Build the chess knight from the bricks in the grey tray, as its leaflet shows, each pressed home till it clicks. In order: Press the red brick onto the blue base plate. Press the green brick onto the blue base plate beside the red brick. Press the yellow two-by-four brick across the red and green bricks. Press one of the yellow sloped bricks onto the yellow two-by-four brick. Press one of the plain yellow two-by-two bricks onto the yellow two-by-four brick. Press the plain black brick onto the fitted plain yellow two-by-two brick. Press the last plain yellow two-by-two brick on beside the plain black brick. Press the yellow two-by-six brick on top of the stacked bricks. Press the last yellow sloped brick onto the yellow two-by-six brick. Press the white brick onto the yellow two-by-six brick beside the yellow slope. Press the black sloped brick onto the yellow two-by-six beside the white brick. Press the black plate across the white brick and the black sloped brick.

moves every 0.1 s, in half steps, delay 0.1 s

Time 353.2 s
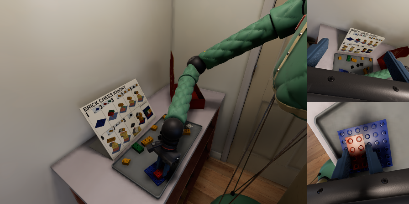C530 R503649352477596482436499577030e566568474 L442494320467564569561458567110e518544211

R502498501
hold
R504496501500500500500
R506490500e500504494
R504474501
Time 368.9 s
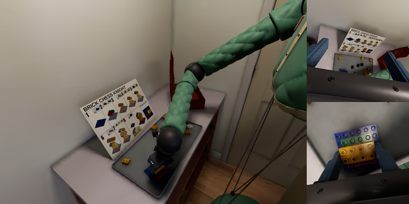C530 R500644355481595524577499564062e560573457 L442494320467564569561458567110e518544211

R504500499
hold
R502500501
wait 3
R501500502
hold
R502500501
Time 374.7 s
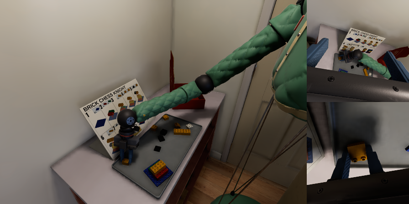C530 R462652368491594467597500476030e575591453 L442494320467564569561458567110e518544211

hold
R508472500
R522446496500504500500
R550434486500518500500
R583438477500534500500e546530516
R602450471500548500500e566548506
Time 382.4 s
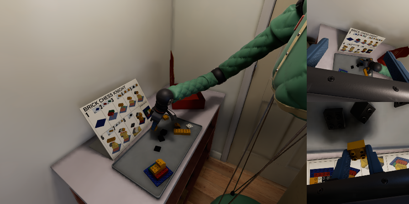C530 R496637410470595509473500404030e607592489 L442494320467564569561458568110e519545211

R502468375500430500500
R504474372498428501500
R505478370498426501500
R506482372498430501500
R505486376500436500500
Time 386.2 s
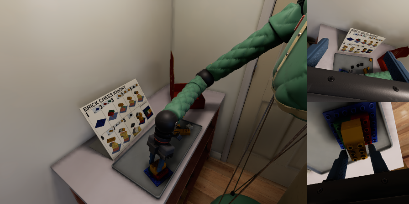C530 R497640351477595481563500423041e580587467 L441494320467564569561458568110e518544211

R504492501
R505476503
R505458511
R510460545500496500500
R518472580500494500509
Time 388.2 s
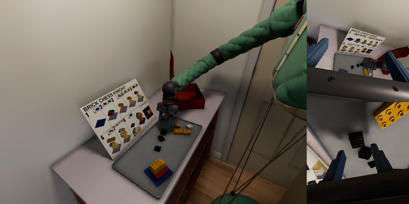C530 R511640420484596475584500446050e614567516 L442494320467564570561458567110e519545211

hold
R502518499
R499540498e485514483
R499548496
R496540495
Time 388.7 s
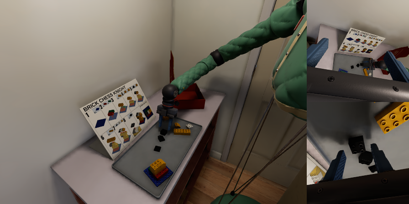C530 R511647419484596475584500446050e613569515 L442494320467564569561458568110e519545211

R499528496
R501516498500500500460
R502508499500500500460
R502502499500500500460
R502498501500500500463
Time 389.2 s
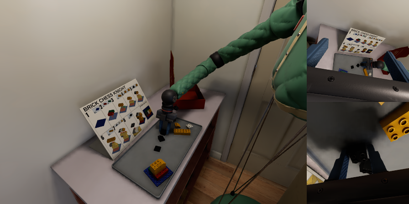C530 R510652419484596475584500446031e613571513 L442494320467564569561458568110e519545211

hold
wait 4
R504472499
R502446491
R494432462500504500500
R486434427500506500500
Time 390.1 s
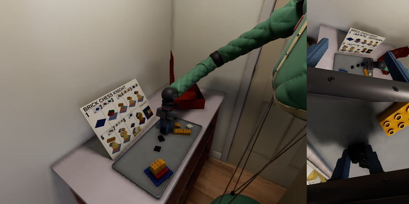C530 R510645417484596475584500446030e610569513 L442494320467564569561458568110e519545211

R479444402500512500500
R477454386500516500500
R475466380501518502500
R475472382501518502500
R475478382500520500500
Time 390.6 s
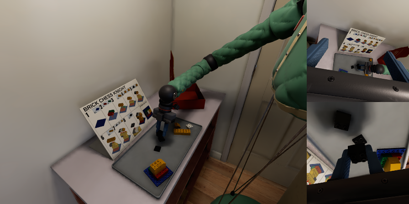C530 R503633389481596478576500435030e593576496 L441494319467564570561458567110e519545211

R474482378500520500500
R477488382501518502500
R479492389501514502500
R482498405498510501500
R487502431
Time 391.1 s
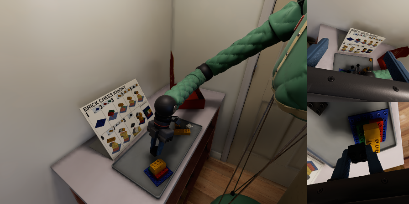C530 R496630358478596481565500424030e577583472 L442494320467564569561458568110e518544211

R494506458
R498508480501502502500
R500504494
R502500499
hold
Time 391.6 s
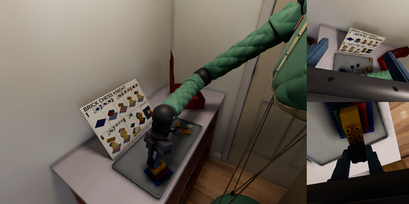C530 R494632349477596482563500423030e575584466 L442494320467564569561458568110e518544211

hold
R502504499
R502512501
R504512501
R504506501
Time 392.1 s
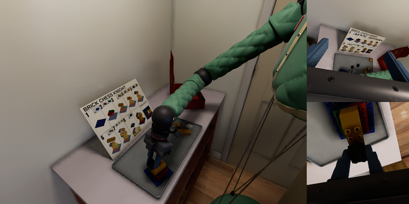C530 R494635349477596482563500423030e576585466 L442494320467564569561458568110e518544211

R502504501
R502504501
hold
hold
R502504501
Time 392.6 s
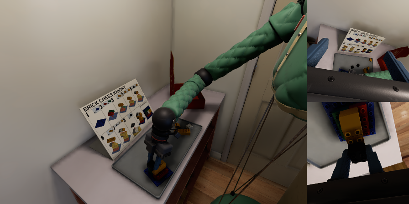C530 R494636349477596482564500423030e576585466 L442494320467564569561458567110e518544211

R502508501
hold
hold
R502502501
R502498501500500500510
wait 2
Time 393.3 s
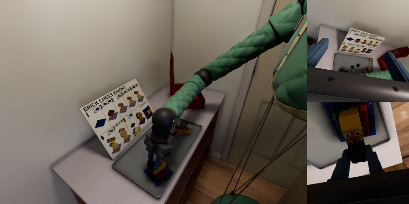C530 R494636350477596481564500423040e576585466 L442494320467564569561458567110e518544211

hold
R504492501
R506468507
R510444520500498500500
R522436556505490495500
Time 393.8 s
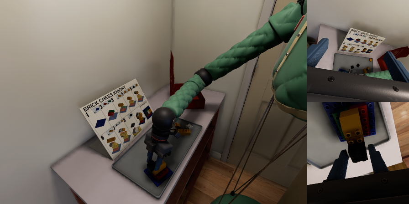C530 R495632350477596481564500423040e576583468 L442494320467564570561458567110e518544211

R534444592510480491509
R543456617517466485500
R547474624523452479500
R546486626531444477500
R545494631536438480500
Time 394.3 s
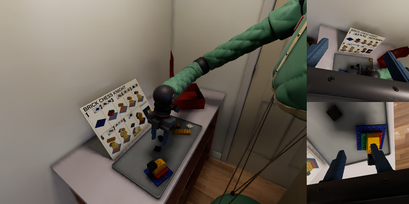C530 R504622377493599491583501445049e576566490 L442494320467564569561458568110e518544211

R542500629539438483500
R541504632542438486500
R538510630543438492500
R535516632543438496500
R530522631542438501500
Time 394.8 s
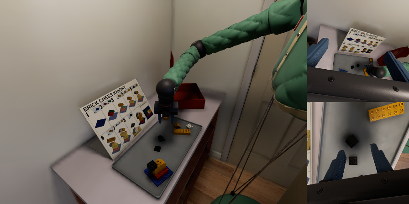C530 R514623411499596527600501499049e576544506 L442494320467564570561458567110e519545211

R525528628541440505500
R521540619534448509500
R517548605525458509500
R511550582516474506500
R505550557509486504500
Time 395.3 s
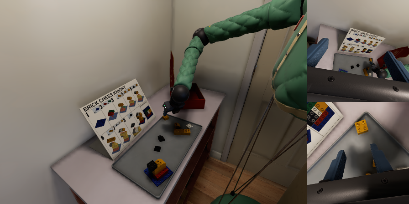C530 R520634442475584549589500545049e584532517 L442494320467564569561458568110e519545211

R502538531
R502524514
R501510504
hold
hold
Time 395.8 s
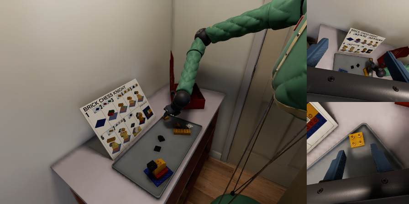C530 R519642448473582550588500548049e586534518 L442494320467564570561458567110e519545211

hold
R496512516
R487528528
R486534531
R487530528
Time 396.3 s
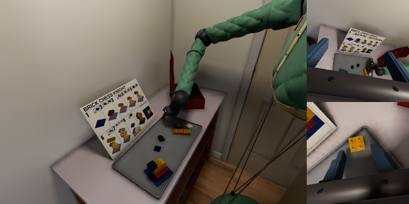C530 R517647453473582550588500548049e587536518 L442494320467564569561458568110e519545211

R491520521
R495510512501500502460
R499504504501500502460
R502502501500500500460
R502498499500500500469
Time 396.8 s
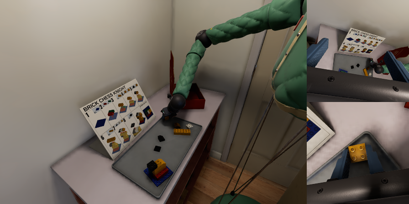C530 R515650456472582550588500548030e587537518 L442494320467564569561458568110e519545211

hold
hold
hold
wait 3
R502472491
R499444475500496500500
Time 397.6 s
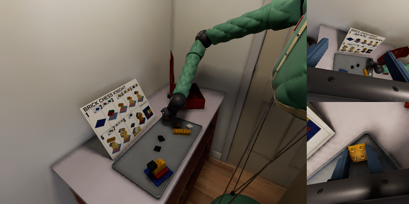C530 R515649455472582550588500548030e587536518 L442494320467564569561458568110e519545211

R491430438500484500500
R486436404500470500500
R482448385502452499500
R479458381500436500500
R480466383500430500500
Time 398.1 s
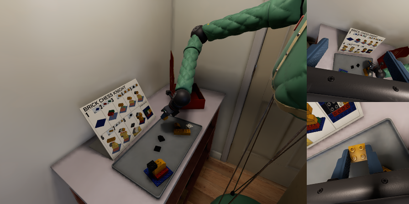C530 R511634430457582538566500575030e575527512 L442494319467564570561458567110e519545211

R481472387500428500500
R485476386498426501500
R486478383498424501500
R486478382500424500500
R488482381499426498500e452466455
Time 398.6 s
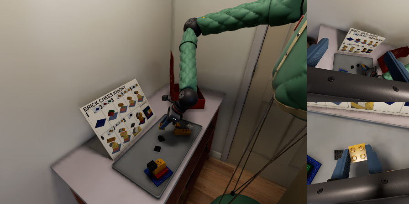C530 R506628399442582503503499600030e561516501 L442494320467564569561458568110e519545211

R488484381499426498500e475504470
R490488382498428501500e487532477
R491490378498434501500e474530459
R489492380498444501500e464526446
R490496399498464501500e461518440
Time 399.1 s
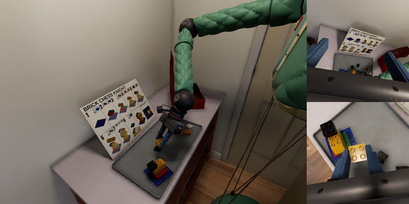C530 R502625367452582469444499583030e554520491 L442494320467564569561458568110e519544211

R492502419498480501500e462514440
R495504454500492500500
R501506475
R502504493
hold
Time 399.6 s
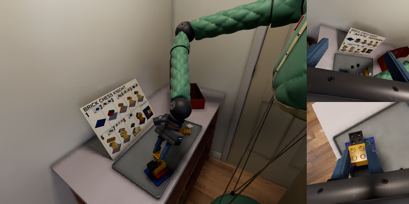C530 R500627354455582464437500577030e549523483 L442494320467564570561458567110e519544211

hold
hold
R502508499
R501518498
R501520498
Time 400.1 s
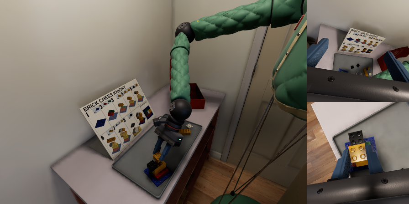C530 R500629354456582464437500578030e549524482 L442494320467564569561458568110e519544211

R500518500
R501512502
R502508501
R502506501
R502504499
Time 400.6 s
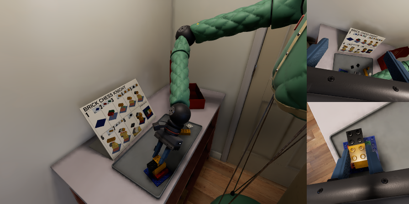C530 R500633354455582464437500578030e549527481 L442494320467564569561458568110e519544211

R504504499
R504504499
hold
R502502501
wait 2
R502508501
